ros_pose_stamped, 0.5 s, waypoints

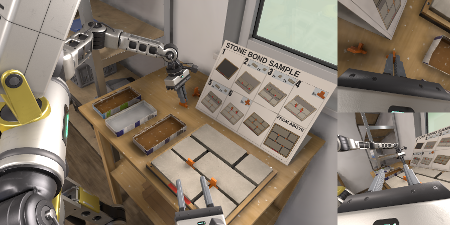R 382 -102 143, 9 98 17, 100 -9 0, 52. L 502 365 37, 22 -26 -94, -76 -65 0, 6. Base. Camera 234 -462 726, 18 73 -66, 97 -24 0
right_pose: {position: {x: 0.3818, y: -0.1022, z: 0.1433}, orientation: {x: -0.476, y: -0.436, z: -0.564, w: 0.514}}
right_gripper: {position: 0.0523}
left_pose: {position: {x: 0.5019, y: 0.3645, z: 0.0370}, orientation: {x: 0.894, y: -0.413, z: 0.159, w: 0.073}}
left_gripper: {position: 0.0058}
base: {forward: 0.0000, left: 0.0000, turn_left: 0.000}

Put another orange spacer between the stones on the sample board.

right_pose: {position: {x: 0.3816, y: -0.1021, z: 0.1436}, orientation: {x: -0.476, y: -0.436, z: -0.564, w: 0.514}}
left_pose: {position: {x: 0.5090, y: 0.3151, z: 0.0782}, orientation: {x: 0.888, y: -0.424, z: 0.158, w: 0.075}}
left_gripper: {position: 0.0003}
